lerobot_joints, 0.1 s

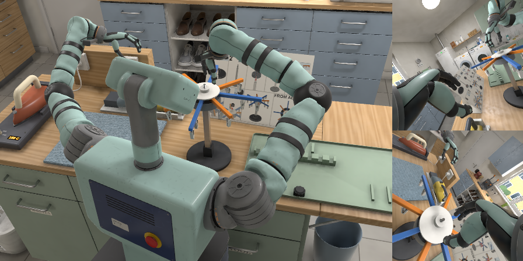R joints 108 38 -58 93 115 -93 65, 453 66 1244, 1 0 -100, 70 72 0, 47, tips 12 9 105, 20 70 105, 6 69 105. L joints 57 75 -13 57 163 -110 -5, 516 429 1215, 4 -54 -84, -64 63 -43, 48, tips 13 -9 104, 18 -70 105, 3 -70 105. Torso joints 282. Base. Camera -454 -434 1879, 65 41 -64, 48 -87 -7
{"right_j1.pos": 108.3, "right_j2.pos": 37.9, "right_j3.pos": -58.1, "right_j4.pos": 93.4, "right_j5.pos": 115.0, "right_j6.pos": -93.3, "right_j7.pos": 65.3, "right_grip.pos": 59, "right_thumb_x.pos": 12.2, "right_thumb_y.pos": 9.3, "right_thumb_z.pos": 104.5, "right_index_x.pos": 20.3, "right_index_y.pos": 69.5, "right_index_z.pos": 105.4, "right_middle_x.pos": 5.6, "right_middle_y.pos": 69.2, "right_middle_z.pos": 105.4, "left_j1.pos": 56.7, "left_j2.pos": 74.9, "left_j3.pos": -12.8, "left_j4.pos": 56.5, "left_j5.pos": 163.4, "left_j6.pos": -110.1, "left_j7.pos": -4.6, "left_grip.pos": 59, "left_thumb_x.pos": 12.7, "left_thumb_y.pos": -9.4, "left_thumb_z.pos": 104.3, "left_index_x.pos": 17.8, "left_index_y.pos": -69.7, "left_index_z.pos": 105.2, "left_middle_x.pos": 3.4, "left_middle_y.pos": -69.8, "left_middle_z.pos": 105.3, "t1.pos": 282.0, "forward.pos": 0.0, "left.pos": 0.0, "turn_left.pos": 0.0}

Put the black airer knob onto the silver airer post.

{"right_j1.pos": 104.2, "right_j2.pos": 46.6, "right_j3.pos": -53.9, "right_j4.pos": 98.1, "right_j5.pos": 119.5, "right_j6.pos": -95.4, "right_j7.pos": 60.0, "right_grip.pos": 60, "right_thumb_x.pos": 12.4, "right_thumb_y.pos": 8.8, "right_thumb_z.pos": 104.5, "right_index_x.pos": 20.3, "right_index_y.pos": 69.9, "right_index_z.pos": 105.4, "right_middle_x.pos": 5.5, "right_middle_y.pos": 69.4, "right_middle_z.pos": 105.4, "left_j1.pos": 57.3, "left_j2.pos": 75.1, "left_j3.pos": -13.0, "left_j4.pos": 56.6, "left_j5.pos": 163.4, "left_j6.pos": -110.3, "left_j7.pos": -4.2, "left_grip.pos": 59, "left_thumb_x.pos": 12.9, "left_thumb_y.pos": -9.1, "left_thumb_z.pos": 104.4, "left_index_x.pos": 17.7, "left_index_y.pos": -69.8, "left_index_z.pos": 105.1, "left_middle_x.pos": 3.4, "left_middle_y.pos": -70.0, "left_middle_z.pos": 105.8, "t1.pos": 279.1, "forward.pos": 0.0, "left.pos": 0.0, "turn_left.pos": 0.0}
